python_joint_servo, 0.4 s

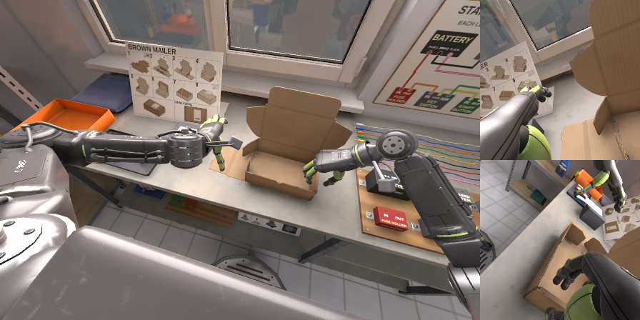R joints 38 38 -37 101 81 -84 -48, 432 -139 87, -1 0 -100, 2 100 0, 34, tips 15 23 124, 24 71 125, 6 71 125, -10 41 62, -21 40 56. L joints 60 57 -80 135 16 -80 100, 448 175 138, 28 -18 -94, -94 -27 -23, 96, tips 15 36 106, 21 -130 107, 4 -130 108, -13 -131 105, -31 -125 84. Torso joints 396. Base. Head 16 54. Camera 92 20 595, 56 16 -81, 28 -96 0
right.servo_j([0.666, 0.655, -0.641, 1.759, 1.412, -1.474, -0.829])
right.gripper.move(0.034)
right.move_thumb(0.015, 0.023, 0.124)
right.move_index(0.024, 0.071, 0.125)
right.move_middle(0.006, 0.071, 0.125)
right.move_ring(-0.010, 0.041, 0.062)
right.move_little(-0.021, 0.040, 0.056)
left.servo_j([1.042, 1.002, -1.402, 2.359, 0.273, -1.403, 1.748])
left.gripper.move(0.096)
left.move_thumb(0.015, 0.036, 0.106)
left.move_index(0.021, -0.130, 0.107)
left.move_middle(0.004, -0.130, 0.108)
left.move_ring(-0.013, -0.131, 0.105)
left.move_little(-0.031, -0.125, 0.084)
torso.move(0.396)
base.move(0.000, 0.000, 0.000)
head.move(0.280, 0.947)

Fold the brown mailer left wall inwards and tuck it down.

right.servo_j([0.660, 0.682, -0.607, 1.921, 1.304, -1.438, -0.480])
right.gripper.move(0.020)
right.move_thumb(0.016, 0.035, 0.122)
right.move_index(0.023, 0.065, 0.125)
right.move_middle(0.006, 0.066, 0.124)
right.move_ring(-0.010, 0.040, 0.064)
right.move_little(-0.021, 0.039, 0.058)
left.move_ring(-0.013, -0.131, 0.104)
left.move_little(-0.031, -0.126, 0.083)
